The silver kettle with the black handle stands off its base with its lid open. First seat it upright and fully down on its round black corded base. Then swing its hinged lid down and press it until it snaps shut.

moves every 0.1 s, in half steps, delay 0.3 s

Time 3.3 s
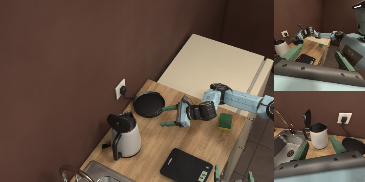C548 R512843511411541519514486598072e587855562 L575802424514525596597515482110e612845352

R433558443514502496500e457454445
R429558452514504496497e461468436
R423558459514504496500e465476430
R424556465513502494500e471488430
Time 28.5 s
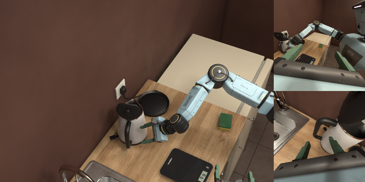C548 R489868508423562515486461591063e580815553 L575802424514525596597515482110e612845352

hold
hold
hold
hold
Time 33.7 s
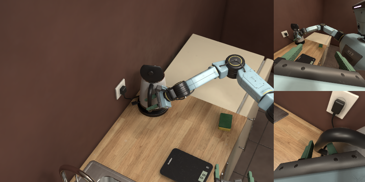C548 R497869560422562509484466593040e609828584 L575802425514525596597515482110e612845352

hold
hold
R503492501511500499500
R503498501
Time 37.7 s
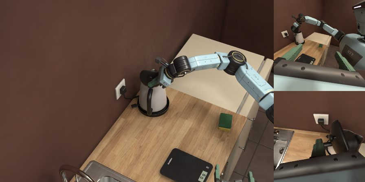C548 R501834565432572512517499599000e606818581 L575802424514525596597515482110e612845352

R513502569
R513506574
R513510569
R512516554
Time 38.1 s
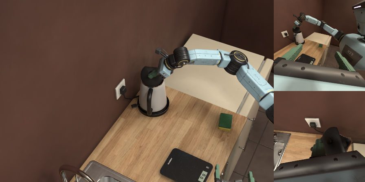C548 R503833579432572513519500598000e609820583 L575802424514525596597515482110e612845352

R509526538
R505532524
R501530513
R500526504
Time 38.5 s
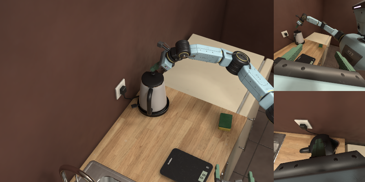C548 R505837591432572513518500598000e613824585 L575802424514525596597515482110e612845352

R500520500
R500520500
R499522498
R499528498
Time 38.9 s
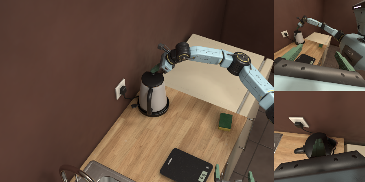C548 R505842593431572513519500598000e615826586 L575802424514525596597515482110e612845352

R499524498
hold
hold
hold
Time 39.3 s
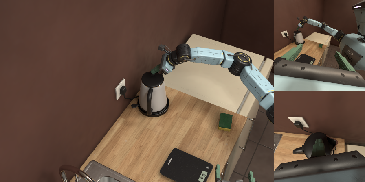C548 R506843593430570513519500598000e615827587 L576802424514525596597516482110e612845352

R505500511499500494510
R515474517499500494540
R532446531499500498540
R555436541500500500540
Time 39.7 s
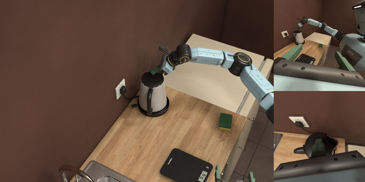C548 R506843593431571513518500598001e615827587 L575802424514525596597515482110e612845352

R562446548500500500540
R559460550500500500540
R547474540500500500540
R534482526500500500537
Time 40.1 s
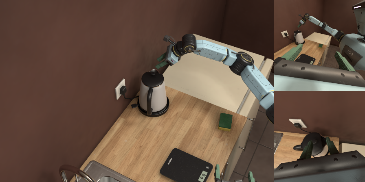C548 R516831601431572513518500598059e619827589 L575802424514525596597515482110e612845352

R517490512
hold
R498500501
hold
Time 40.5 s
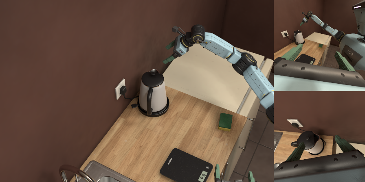C548 R524826608431572513518500598110e623829590 L575802424514525596597515482110e612845352

hold
hold
hold
R499500498
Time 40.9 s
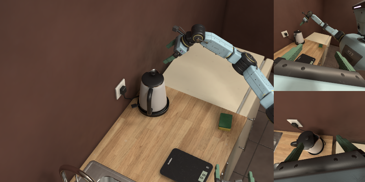C548 R524826608431572513518500598110e623829590 L575802424514525596597515482110e612845352

hold
hold
hold
hold
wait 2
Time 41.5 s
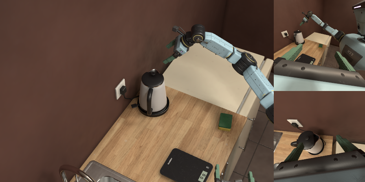C548 R524826608431572513518500598110e623829590 L575802424514525596597515482110e612845352

hold
hold
hold
hold
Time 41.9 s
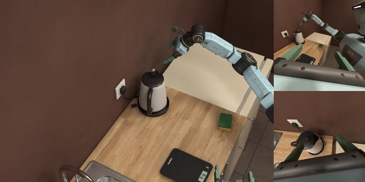C548 R524826608431572513518500598110e623829590 L575802424514525596597515482110e612845352

hold
hold
hold
hold
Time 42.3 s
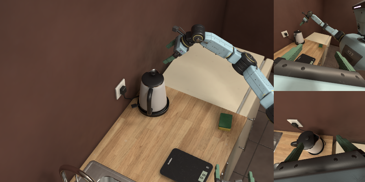C548 R524826608431572513518500598110e623829590 L575802424514525596597515482110e612845352

done
